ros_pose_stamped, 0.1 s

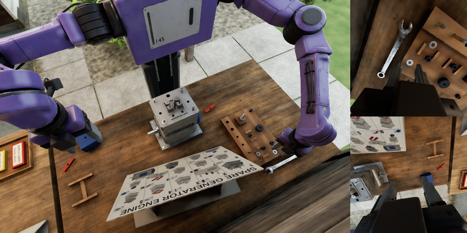R 390 -383 1126, 0 0 -100, -1 -100 0, 60. L 620 228 844, 0 0 -100, -94 -33 0, 33. Base. Camera 627 -217 1539, -43 16 -89, 43 90 -4
right_pose: {position: {x: 0.3898, y: -0.3827, z: 1.1257}, orientation: {x: 1.000, y: -0.005, z: 0.000, w: 0.001}}
right_gripper: {position: 0.0604}
left_pose: {position: {x: 0.6196, y: 0.2279, z: 0.8441}, orientation: {x: 0.816, y: -0.578, z: 0.001, w: 0.002}}
left_gripper: {position: 0.0329}
base: {forward: 0.0000, left: 0.0000, turn_left: 0.000}

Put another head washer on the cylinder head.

right_pose: {position: {x: 0.3899, y: -0.3827, z: 1.1255}, orientation: {x: 1.000, y: -0.005, z: 0.000, w: 0.001}}
left_pose: {position: {x: 0.6192, y: 0.2278, z: 0.8425}, orientation: {x: 0.816, y: -0.578, z: 0.001, w: 0.002}}
left_gripper: {position: 0.0299}
